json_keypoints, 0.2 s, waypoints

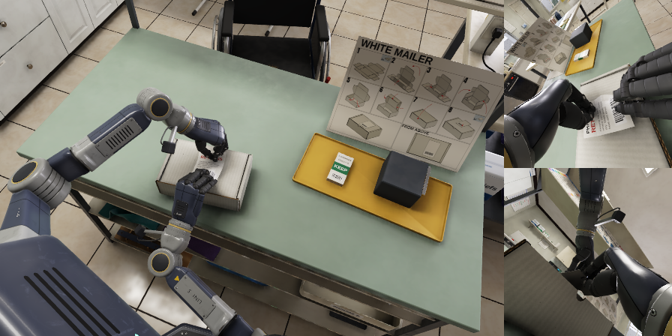R 513 50 954, 92 -24 -31, 35 13 93, 0, tips 16 42 123, 21 50 125, 5 51 125, -11 42 118, -28 49 109. L 590 42 939, 1 -7 -100, -32 94 -7, 0, tips 13 -40 123, 22 -48 125, 4 -51 125, -13 -51 121, -27 -53 109. Base. Camera 68 -159 1753, 53 9 -84, 24 -97 4
{"right": {"points": [402.7, 78.2, 991.4, 509.6, 48.4, 944.6, 516.6, 51.0, 963.2], "thumb": [15.9, 41.7, 123.1], "index": [21.3, 50.4, 125.3], "middle": [4.7, 51.4, 124.7], "ring": [-11.3, 42.0, 118.1], "little": [-27.9, 49.0, 109.5]}, "left": {"points": [589.7, 50.2, 1058.4, 587.1, 51.5, 938.0, 593.5, 32.7, 939.3], "thumb": [13.4, -40.1, 123.2], "index": [21.6, -48.2, 124.9], "middle": [3.9, -50.6, 124.9], "ring": [-12.6, -51.1, 121.4], "little": [-27.3, -53.2, 109.5]}, "base": [0.0, 0.0, 0.000]}

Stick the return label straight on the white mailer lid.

{"right": {"points": [402.1, 78.6, 991.0, 508.9, 48.8, 944.1, 515.9, 51.4, 962.7], "thumb": [19.8, 70.7, 108.1], "index": [18.3, 24.4, 110.3], "middle": [4.6, 42.2, 119.5], "ring": [-11.3, 41.7, 117.9], "little": [-27.9, 49.7, 109.4]}, "left": {"points": [594.0, 49.2, 1066.4, 591.5, 50.6, 946.0, 597.8, 31.6, 947.3], "thumb": [14.5, -43.9, 122.1], "index": [21.7, -48.7, 124.7], "middle": [4.4, -50.3, 124.8], "ring": [-12.6, -51.2, 121.4], "little": [-27.4, -54.1, 109.5]}, "base": [0.2, 0.8, -0.001]}
